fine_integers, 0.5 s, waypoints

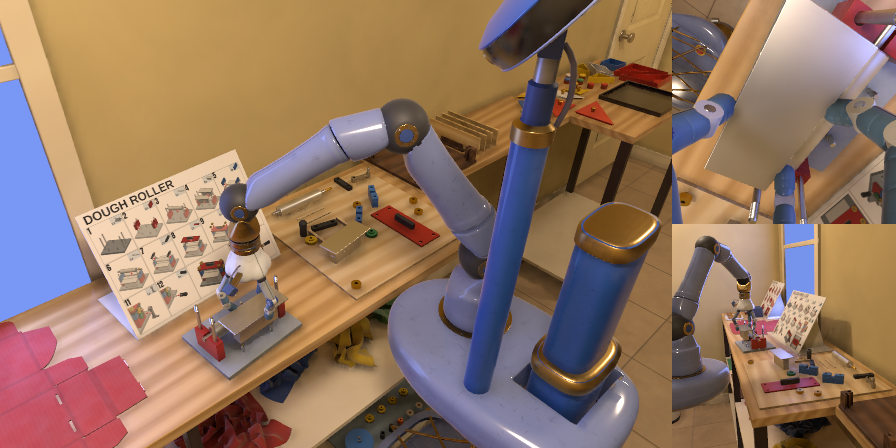R 355 383 111, 0 -1 -100, 100 10 0, 71, tips 0 -48 146, 35 21 146, -36 21 146. Base. Camera -395 796 909, 62 -53 -58, -66 -75 -1
35476,38265,11086,21103,23260,-100,7074,0,-4772,14642,3510,2112,14569,-3554,2128,14602,0,0,0

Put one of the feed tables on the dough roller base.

35429,38364,10169,21008,23358,-58,5536,0,-3478,14448,3277,1247,14425,-3315,1298,14499,10,14,0
